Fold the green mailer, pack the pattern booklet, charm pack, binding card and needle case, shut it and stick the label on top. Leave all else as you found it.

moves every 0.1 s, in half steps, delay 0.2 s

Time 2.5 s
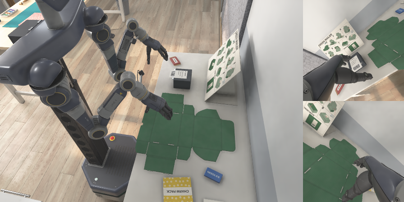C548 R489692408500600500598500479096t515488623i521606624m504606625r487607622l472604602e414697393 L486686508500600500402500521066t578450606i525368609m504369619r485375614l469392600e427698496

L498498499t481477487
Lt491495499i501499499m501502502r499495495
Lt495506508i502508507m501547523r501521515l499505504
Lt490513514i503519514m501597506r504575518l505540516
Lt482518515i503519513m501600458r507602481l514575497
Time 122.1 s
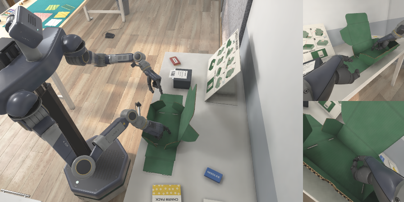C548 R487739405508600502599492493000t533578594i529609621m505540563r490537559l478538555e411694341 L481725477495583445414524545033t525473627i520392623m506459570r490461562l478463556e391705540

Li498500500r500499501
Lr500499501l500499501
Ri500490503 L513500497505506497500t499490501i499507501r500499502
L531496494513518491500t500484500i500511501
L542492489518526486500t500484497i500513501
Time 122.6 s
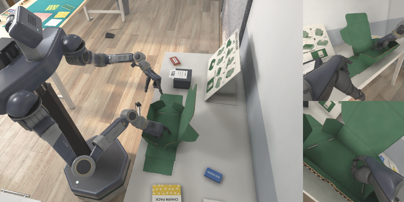C548 R487739405508600502599492493000t533578594i529609621m505540563r490537559l478538555e411694341 L481725477495583445414524545071t516512623i515395624m506457574r490461565l479462559e391705540

L547490488518528486500t500489491i500513492
L546490490519526484500t500488484i500513486
L544492489521526485500t500490486i501511483
L544492489521528485500t500490491i501510490e563460496
L544492489519528484500t500496497i501503496e562460492
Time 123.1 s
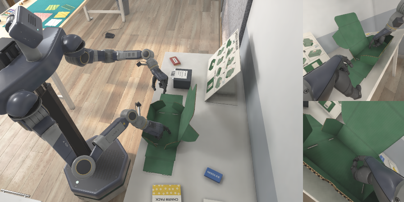C548 R487739405508600502599492493000t533578594i529610621m505540563r490537559l478538555e411694341 L493723475495592462432525569034t516487612i515419615m506457574r490460566l478461560e411696541

Ri500490504 L544492489519526484500t501496499i501503499
L542492489519526484500t500499499i500502499
L540494490518524486500t501493498i501508497m500500498r500499498l501500498
L537498493516522488500t500499500i500502500m500500499r500499500l501500500
L529508501513516491500t501493499i501507499m500500498r500499498l500500498
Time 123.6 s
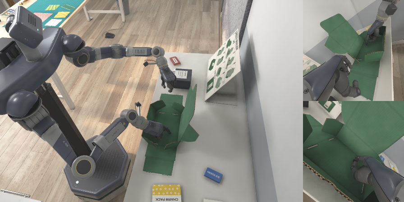C548 R486739405508600502599492493000t533578594i529610622m505540563r490537559l478538555e411694341 L504720473501598480456519588023t516480606i516426607m506457574r490460566l478461560e427686536

Ri501491503 L516520510t500502501i499497502m500500501r500500501l500500501
L508530517
L506532518500500500500
Ri501492502 L506530518i500499500
L506530518t500501500e496504501
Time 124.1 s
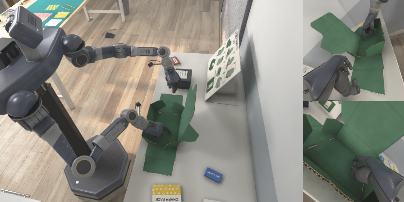C548 R486739405508600502599492493000t533578594i529610622m505540563r490537559l478538555e411694341 L510725475505599487465514593020t517478606i517428608m506457574r490460566l479461559e430686534

L505530514
Ri501491503 L504528507
L503530505
L503530505
L503524503
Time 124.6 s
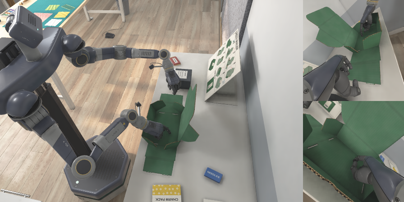C548 R486739405508600502599493493000t533578594i529610621m505540563r490537559l478538555e411694341 L510732479505599487465514593022t517479606i517427608m506457574r490460566l479461559e429689533

Ri500491503
hold
hold
hold
L502510499
L502518499
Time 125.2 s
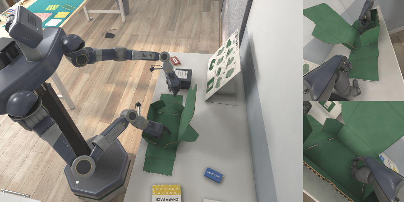C548 R486739405508600502599493493000t533578594i529610621m505540563r490537559l478538555e411694341 L511736480505599487465514593022t517479606i517427608m506457574r490460566l479461559e429690532

L501522498
L501522496
L502514494
L501504490
Ri501490503 L499504487
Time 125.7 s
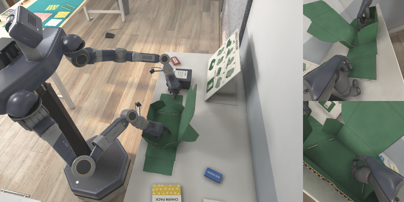C548 R486739405508600502599493493000t533578594i529610621m505540563r490537559l478538555e411694341 L510740479505599487465514593022t517479606i517427608m506457574r490460566l479461559e429692531

L499504487
L499506489
L500504485
L500498485
L498492483e503494503
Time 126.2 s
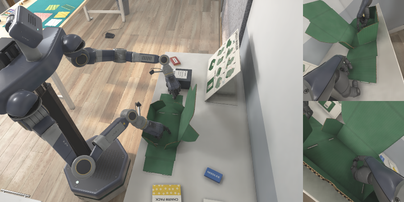C548 R486739405508600501599493493000t533578594i529610621m505540563r490537559l478538555e411694341 L510740478505599487465514593023t515480606i517427608m506457574r490460566l479461559e429692531

Ri501491504 L497486481t503498500e503492505
L498480477e503492503
L496478470t505496498
Ri502491503 L495478465t505494497
Ri502491503 L495478480496500499500t502497498
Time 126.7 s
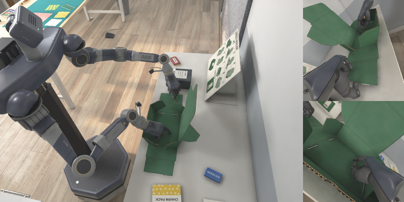C548 R487739405507600501599493493000t533578594i528612621m505540563r490537559l478538555e411694341 L509736474505599487465514593024t516481608i517427608m506457574r490460566l479461559e429690532

R494532500i502491503 L497476497492500498500t499500500
L498486501
Ri501490503
hold
Ri501489504 Lt499500500
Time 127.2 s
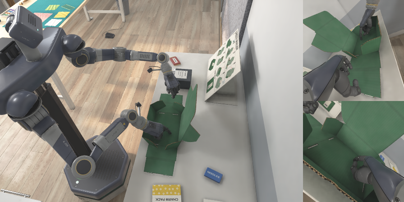C548 R486739405507600501599493493000t533578594i529612621m505540563r490537559l478538555e411694341 L508731471506598484466517592021t517478606i517427608m506456574r490460566l479461559e429690532

Ri500487504
Ri500486504
L502500501
Ri501486504
Ri501485504 L500500500
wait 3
Ri500485505 Lt501495500i501505500
Ri500484505
L501500498i500505500
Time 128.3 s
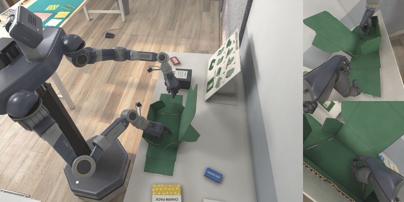C548 R487739405508600501599493493000t533578594i529611620m505540563r490537559l478538555e411694341 L508731472506598484466517592020t517478606i517429608m506456574r490460566l479461559e428690532

Lt500498500i500505500
Ri500483505 L501498498500502500500i500505500
Lt500498500i501505500
Ri500483506 Lt500497500i500505500
Ri500482506 Lt500496500i500505500
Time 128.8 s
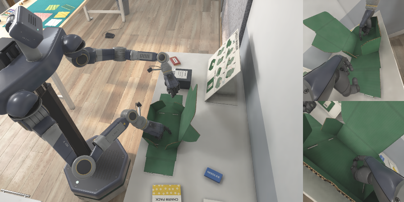C548 R487739405508600501599493493000t533578594i529611620m505540563r490537559l478538555e411694341 L508731471506598483467518593012t517473607i518436608m506457574r490460566l479461559e428690532

L502500499t500496500i500505500
L502500499502500501500t500496500i500505500
L501500498t500497500i500505500
L501500498500502500500t501497500i501505500
Ri500483504 L500498500t501497500i501505500
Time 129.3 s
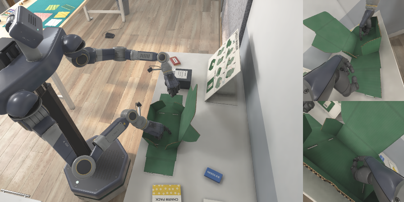C548 R487739405508600501599492493000t533578594i529611622m505540563r490537559l478538555e411694341 L508730471506599484467517593001t517467607i519444608m506457574r490460566l479461559e429690532

Lt500496500
Lt500496500
L501500498t500496499
Lt500496499
Ri500482505 Lt500495499
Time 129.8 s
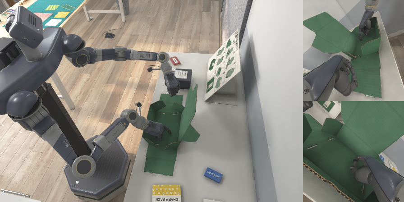C548 R487739405508600501599492493000t533578594i529610621m505540563r490537559l478538555e411694341 L508730471506599484467517593000t518462607i519449608m506457574r490460566l479461559e429690532

Lt500498499i500502498
Li500503498m500500498r500500498l500500498
L502500501
L503500505502500501500t500503500i500497500
L505500512t499511501i498486500m500500501r500500501l500500501
L507500514502498501500t499514499i497480500m500500502r500500502
L507500514502498501500t500512499i498483500
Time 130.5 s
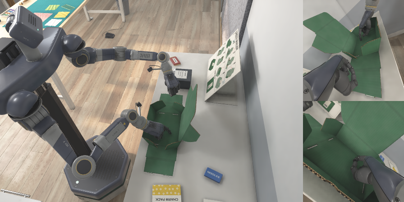C548 R487739405508600501599492493000t533578594i529611621m505540563r490537559l478538555e411694341 L508730471506599484467517593000t517461606i519449608m507456572r490460564l478461558e429689532

Ri500481504 L505500514t500509500l501500501
L505500514502500501500
L505500514
Ri500481505 L505504512502498501500
Ri500480505 L504510507e501494502
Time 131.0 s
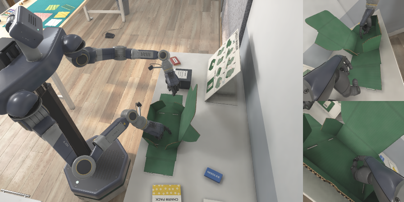C548 R487739405508600501599492493000t533578594i529610621m505540563r490537559l478538555e411694341 L509730475505599486467515593020t517478606i517428608m507456574r490460566l479461559e429689533

L501516504
L501520504
L501520504
L503520505
Ri499479506 L503520505
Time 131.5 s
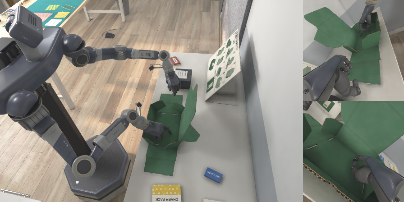C548 R487739405508600501599492493000t533578594i529610621m505540563r490537559l478538555e411694341 L510733478505599487466514593021t517478607i517428608m507456574r490460566l479461560e429689533

L501520502
L500520500
L501518498
L501516496
L501512498
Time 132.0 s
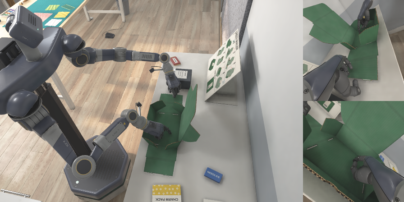C548 R487739405508600501599492493000t533578594i529610622m505540563r490537559l478538555e411694341 L510739479505599487466514593021t517478607i517428608m507456574r490460566l479461560e429691531

Ri499480505 L501510498
hold
hold
L500508494t500501501
L499508489
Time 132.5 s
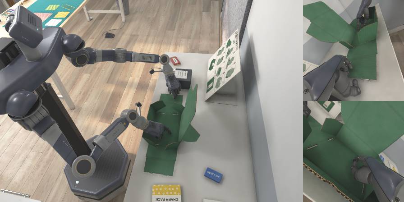C548 R487739405508600501599492493000t533578594i529610622m505540563r490537559l478538555e411694341 L510740479506599487466514593021t517478606i517428608m507456574r490460566l479461560e428692531

Ri499480504 L497508487t500501501
L497508487t500501501
L497508487
L495508486t501501501
hold
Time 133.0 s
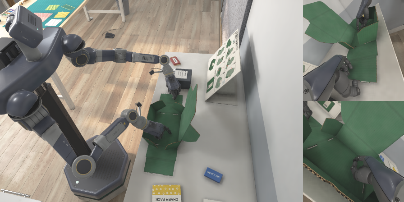C548 R487739405508600501599492493000t533578594i529610621m505540563r490537559l478538555e411694341 L510740477506599487465514593022t516479606i517428608m507456574r490460566l479461560e429692531

hold
L497506489492500500500t503500501
Ri500479505 L497502489483500495500t504500501
L497502489479502494500t504499501
L497500489481502495500t505498500
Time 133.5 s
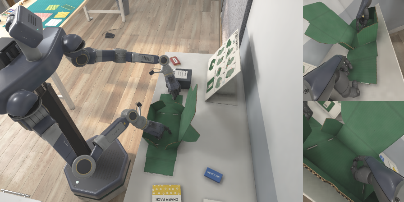C548 R487739405508600501599492493000t533578594i528610621m505540563r490537559l478538555e411694341 L510740476506599486465516592023t514480607i517428608m507456574r490460566l479461560e428693531

L495500488481500495500e484520500
L495498488481500495500
L495496488485502496500t506496499
Ri500479506 L495496486486502496500
L495494486490500497500t506495498
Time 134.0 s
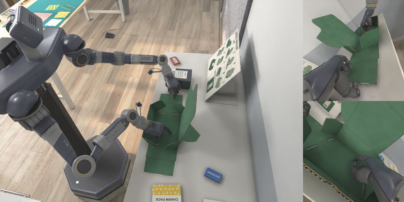C548 R487739405508600501599492492000t533578594i528610621m505540563r490537559l478538555e411694341 L510738476513594468467535588025t515482608i517428608m507456574r490460566l479461560e424698530

L496492484492500498500t506494498
Ri501480505
Ri501481505 Lt506494499
Lt506494499
Ri501482504 Lt506493499
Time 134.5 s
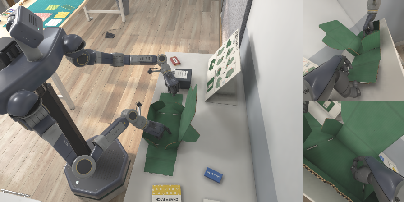C548 R487739405508600501599492492000t533578594i528609622m505540563r490537559l478538555e411694341 L510736476515591462469541586024t516481606i517428608m507456574r490460566l479461560e423700530

Ri501480504 L496500484
L496494484498500501500
Ri501481504 L494484482496500501500t506493499
L494480478
L493478473
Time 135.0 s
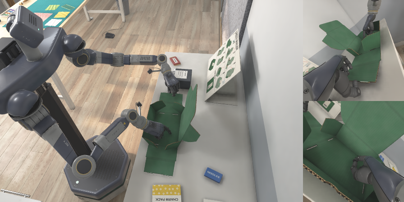C548 R487739405508600501599492492000t533578594i529609622m505540563r490537559l478538555e411694341 L510735476515591462468541585023t517480606i517428608m507456574r490460566l479461560e422700530

L492480467505502503500
L492484461511500505500t506493500
L491492454517500507500
Ri500481505 L491500454521500508500t504495501e519472505
L497498479513498506500t500498501
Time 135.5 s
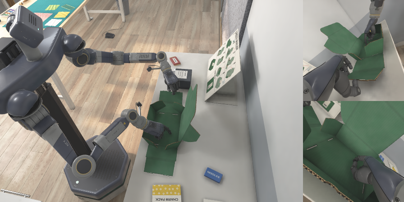C548 R487739405508600501599492492000t533578594i529610621m505540563r490537559l478538555e411694341 L509729472513593465468538587020t518477605i517428608m507456574r490460566l479461560e424697531

Lt499499501
L501500498500500500500t499500500
Lt498501500
L501500498t497500499i500504500
L500500500502500501500t497500499i500505500
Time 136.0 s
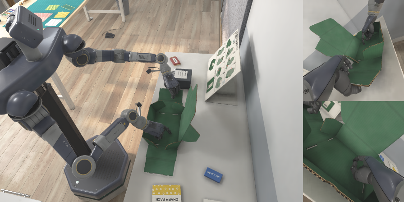C548 R487739405508600501599492492000t533578594i529610621m505540563r490537559l478538555e411694341 L508729467510596474467528590018t520475607i517428608m507456574r490460566l479461560e427693532

Ri499481505 L501502502504502501500i500505500
L501502502504502501500t499500500i500505500
L501502502504502501500i501505500
L499502502505502503500i501505500
L499502502505502503500i501505500
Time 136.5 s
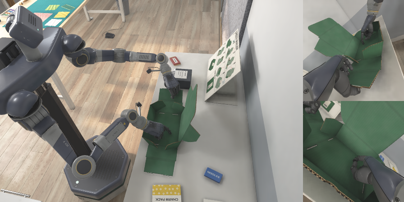C548 R487739405508600501599492493000t533578594i529610621m505540563r490537559l478538555e411694341 L508729467509597476468526591016t517477607i517434608m507456574r490460566l479461560e427692532

L501502502504502501500i500505500
L501502504504502501500i500505500
L501502504504502501500i500505500
L499502502504502501500i501505500
L499502502504502501500i501505500
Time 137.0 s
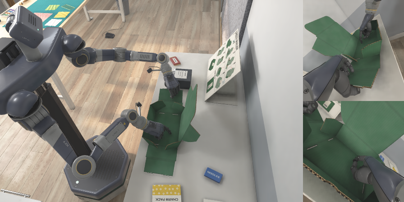C548 R487739405508600501599492493000t533578594i529610621m505540563r490537559l478538555e411694341 L508730468507598480469522593013t517476607i518441608m507456574r490460566l479461560e429691532

Ri499480505 L499502502506502502500t500499499
L501502502506502502500t501493498i501504497m500500499r500500499l500500499
L501502502503502503500t502485495i502510492m500500497r500500497l500500498
L501502502503502503500t502480492i503515488l500500497
L501502502504502501500t502483491m500500497r500500497
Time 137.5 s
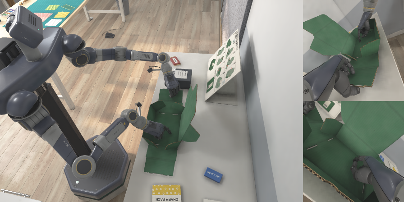C548 R487739405508600501599492493000t533578594i529610621m505540563r490537559l478538555e411694341 L508730469506598484471517594008t517475607i519447608m507456574r490460566l479461559e430689532

Lt502483489i503513493m500500497r500500497l501499497
Lt502483488i502510497m500500497r500500497
Lt502479485i502514496m500500497r500500497l501499498
Lt503479485m500500497r500500497l500500498
hold
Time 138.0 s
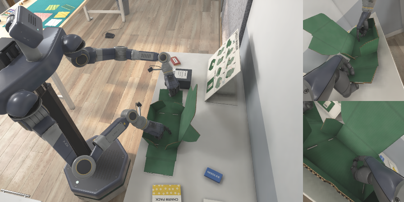C548 R487739405508600501599492493000t533578594i528610621m505540563r490537559l478538555e411694341 L507730470504599485472515595000t517468608i520452602m507456569r490460561l479460555e431688531

Ri500480505 Lt503478482m500500497r500499497l500500498
hold
L501490490502502501500
L498470477504506501500t503478480i502513494m500499498r499499499l500499499
L495460464506510502500
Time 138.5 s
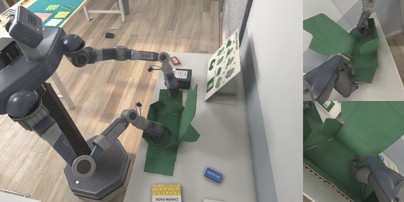C548 R487739405508600501599492493000t533578594i529610621m505540563r490537559l478538555e411694341 L507730470504599485472515595000t517468610i520453604m507456565r490459557l479460552e431688531

L493460455510516503500
Ri500479505 L493464448512520503500t504479481r500498499l500499499e541458478
L492468444510524503500
L492474438512522503500
L491484431512518503500
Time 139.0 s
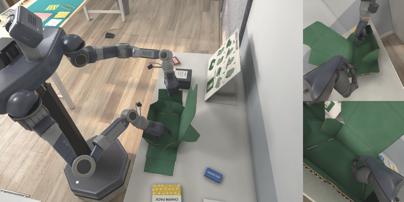C548 R487739405508600501599492492000t533578594i529610621m505540563r490537559l478538555e411694341 L505719461502600493486507599000t517467609i520453606m507453562r490457556l478458551e440679527

L489496427511516505500t503479483i504514487
L490506423511512505500i504514486e533478453
L490518423511506505500
Ri500478505 L491530425511500507500
L495536443507498506500t504477481
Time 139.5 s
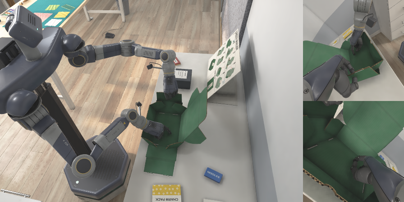C548 R487739405507600501599493492000t533578594i529611621m505540563r490537559l478538555e412694342 L502712446503600506502494600000t517469611i520456606m507453562r490457556l478458550e449669516

Ri499477505
Ri498476505
L507538506
Ri497475506
L510536517492496506500t502486493i502508493m500501501
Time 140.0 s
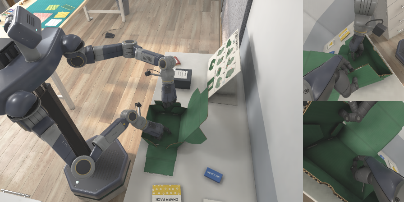C548 R487739405507600501599493493000t533578594i530612620m505540563r490537559l478538555e411694341 L500711436503599512503488599001t517470611i520455607m507453562r490456556l478458550e452668510

Ri498475506 L513534537488494505500t500501500i500501500m500500501
Ri497474506 L515532554486494507500t500502500i500499501
L516528556484494506500t500503500i499498501e475528539
Ri498474506 L516516550482492504500t501503499i500497500
L512510547483486502500t501504498i499488500m500501502r500501502l500501501
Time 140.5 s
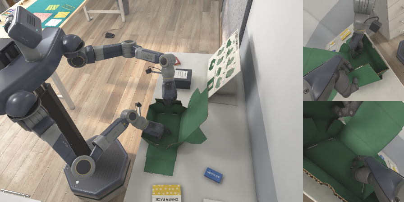C548 R487739405507600501599493493000t533578594i529611621m505540563r490537559l478538555e411694341 L501713442502600508502492600003t516472611i520453608m507453563r490456556l478458550e449671515

L510510548485480500500t500510496i498479500m500501504r500502506l501502505
L510512548487478501500t497512495i497479499m500502506r500502504l500502504
L507500543489480501500t497512497m499502509r500502506l501502506
L506478539492484500500t500503499i499494500r500500503e478500529
L503458534494490498500t502496499m500501504r500499503l501500504e486480527
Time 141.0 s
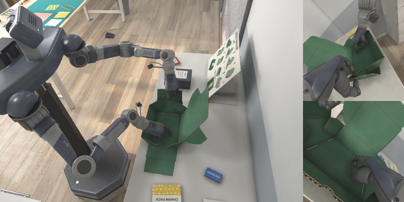C548 R487739405508600501599492493000t533578594i529609622m505540563r490537559l478538555e411694341 L505715455501600494489506599023t516482607i518434608m507454567r490458560l478460554e441678526

Ri498477505 L500446531498494499500t502493499r500500502l500500502
L478456536m500500501
L446478548t500497500m500500501l500500501
L444494541r500501501
L472500519
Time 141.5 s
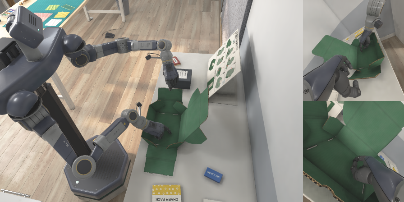C548 R487739405508600502599492493000t533578594i529609622m505540563r490537559l478538555e411694341 L502704467503599490480511597023t517480606i517428608m506456574r490459565l478461559e432676537

Ri499477505
hold
hold
hold
R490508499495498517500
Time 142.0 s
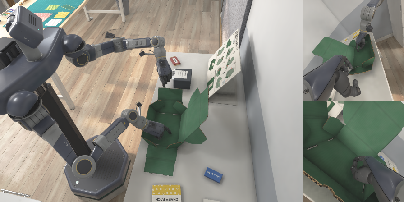C548 R487739405508600501599492493000t533578594i528609622m505540563r490537559l478538555e411694341 L496704471502599490480511597022t517479606i517428608m506456574r490460566l479461560e429677539

R492482498495496517500
R495458497498494514500
R492438492499490510500e516462488
R488422484499484504500i500510498e507454475
R484420475499478502500i501519496
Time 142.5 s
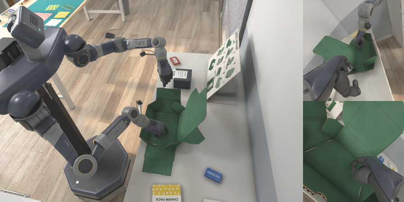C548 R487732404502600500600498496000t533578595i528588626m505540563r490537559l478538555e414688340 L497705471502599490480511597022t517479606i517428608m506456574r490460566l479461560e429677539

R483434454501474498500i501518496
R484454436502472494500i501511497
R485464424502470492500i500505498
R485468417502470492500e432494445
R483470417502470492500e430494450
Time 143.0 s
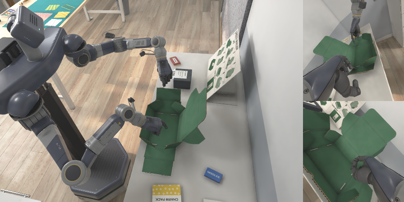C548 R483715393504600501598496519000t533578594i529608622m505540563r490537559l478538555e404683326 L497704471502599490480511597022t517479606i517428608m506456574r490460566l479461560e429677539

R485474424502472492500e438498463
R491484454502482494500e464500480
R496496484
hold
hold
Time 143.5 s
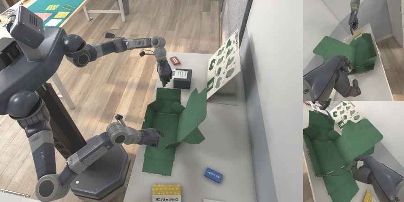C548 R480708375510599504591489540000t533578594i528610621m505540563r490537559l478538555e391682318 L496704471502599490480510597022t517479606i517428608m506456574r490460566l479461560e429677539

hold
hold
hold
R496500501
hold
hold
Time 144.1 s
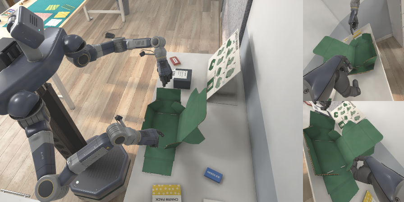C548 R480708375510599504591490540000t533578594i528610621m505540563r490537559l478538555e391682318 L496704471502599490480511597022t517479606i517428608m506456574r490460566l479461560e429677539

hold
Rt500498502
Rt498485515i496499501m500501502
Rt493453531i492498502m500501505r500501501l500500501
Rt488430528i489496502m501501507r500502505l500500502
Rt486429513i491495502m501503508r500501504l501500502
R498500499t489457501i495497501m500503506l501501504
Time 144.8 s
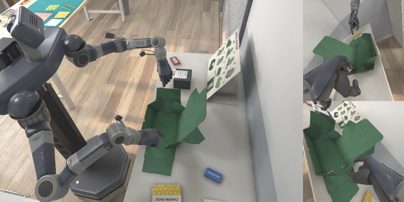C548 R480709375510599504591490540022t527537624i521608623m506541568r490538561l478538556e391682318 L496704471502599490480511597022t517479606i517428608m506456574r490460566l479461560e429677539

Rt493477496r500500502
Rt496490498i499500500
Rt498493498r500501501
Rr500501501
Li500499500
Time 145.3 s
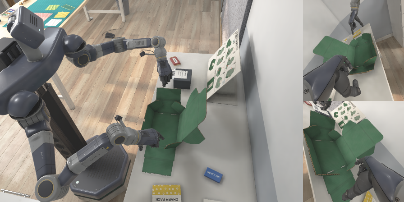C548 R480709375510599504591490540071t515489623i515606624m506544574r490539565l479539559e391682318 L496704471502599490480511597022t517479606i517428608m506456574r490460566l479461560e429677539

Rr500501501 Lt501502505i499495506m500500505r500500502
Lt502511514i500485515m499497523r500503513l501502506
Lt502523517i501474516m498474543r498486542l501498528
Lt498529510i503476509m498451542r497451553l497473546
Lt498522503i505487502m499443526r497434539l492444538
Lt497511499i504494499m500467508r499448513l492440514
Lt498504499i502497499m500482500r500479499l496461496
